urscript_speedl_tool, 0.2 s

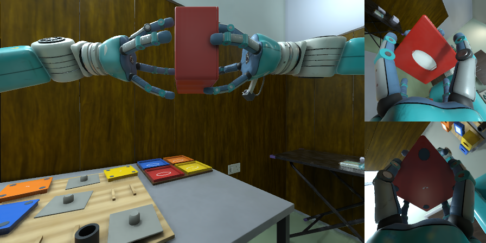R 56 -125 283, -100 0 0, 0 -3 -100, 114, tips 0 -63 124, 62 0 125, 0 64 124, -62 0 125. L -27 -125 282, 100 -1 0, -1 -100 0, 126, tips 0 72 123, 73 0 123, 0 -73 123, -73 0 123. Base. Head 0 0. Camera 245, 0 0 100, 100 0 0

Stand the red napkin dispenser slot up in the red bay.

speedl(in_tool([0.000, 0.000, 0.000, 0.00, 0.00, 0.00]), a=5) # right
rq_move(55) # right
set_thumb([0.000, 0.000, 0.000]) # right
set_index([0.000, 0.000, 0.000]) # right
set_middle([0.000, 0.000, 0.000]) # right
set_ring([0.000, 0.000, 0.000]) # right
speedl(in_tool([0.001, -0.003, 0.061, 0.00, 0.00, 0.00]), a=5) # left
rq_move(0) # left
set_thumb([0.000, 0.000, 0.000]) # left
set_index([0.000, 0.000, 0.000]) # left
set_middle([0.000, 0.000, 0.000]) # left
set_ring([0.000, 0.000, 0.000]) # left
set_base([0.000, 0.000, 0.00])
set_head([0.00, 0.00])
